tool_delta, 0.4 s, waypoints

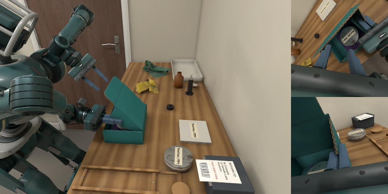R -111 431 557, 99 10 -14, -15 5 -99, 2. L -188 322 663, 67 74 -7, -69 58 -43, 40. Base. Camera 539, -1 50 86, 100 2 0

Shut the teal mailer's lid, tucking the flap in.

R499500500500499500501 L525471490492497533500 B500500500
